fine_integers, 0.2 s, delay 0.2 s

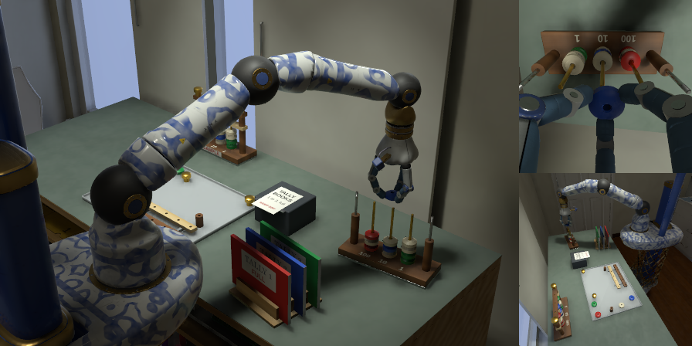R 632 -220 195, 0 1 -100, 37 93 1, 27, tips 0 -21 146, 19 11 147, -18 10 146. Base. Camera -578 -988 1029, 62 61 -49, 70 -72 -1
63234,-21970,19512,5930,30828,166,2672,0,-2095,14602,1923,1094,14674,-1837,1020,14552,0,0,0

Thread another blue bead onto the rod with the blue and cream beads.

63244,-22340,19210,6004,30784,25,1184,0,-1191,14214,457,261,13958,-632,519,14047,-3,16,1
